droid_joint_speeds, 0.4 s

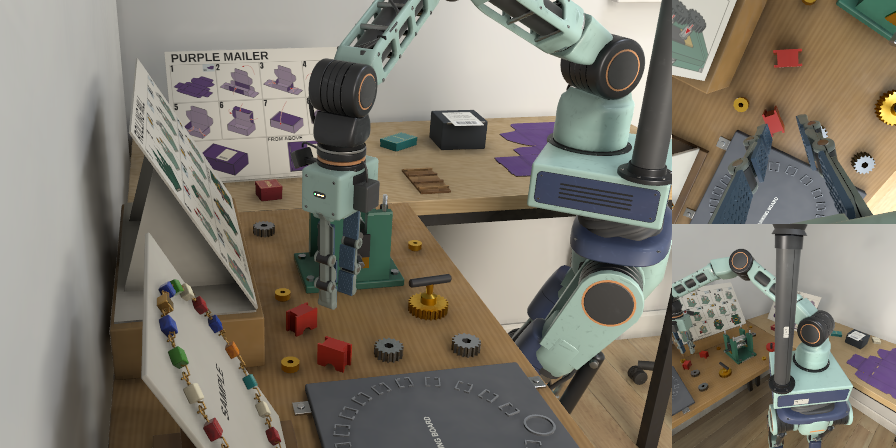R joints -48 56 36 69 -33 65 94, 273 570 114, 0 -1 -100, -16 -99 1, 36. Torso joints 388. Base. Camera -116 1446 633, 37 -83 -41, -91 -42 3

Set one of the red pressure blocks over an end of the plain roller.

[-0.09, 0.21, 0.04, -0.20, -0.12, 0.01, -0.13, 0.74, 0.000, 0.000, 0.000, 0.000]
